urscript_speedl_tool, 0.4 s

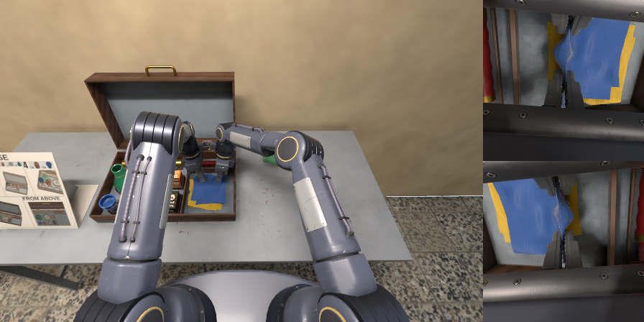R -93 751 500, -21 95 -23, 0 24 97, 4. L -160 751 500, 21 95 -23, 0 -23 -97, 4. Base. Head 0 52. Camera 801, 0 79 62, 100 0 0

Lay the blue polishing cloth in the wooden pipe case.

speedl(in_tool([-0.002, 0.009, 0.002, 0.01, -0.01, 0.00]), a=5) # right
rq_move(255) # right
speedl(in_tool([-0.002, -0.007, 0.005, -0.01, 0.00, 0.00]), a=5) # left
rq_move(255) # left
set_base([0.000, 0.000, 0.000])
set_head([0.00, 0.00])
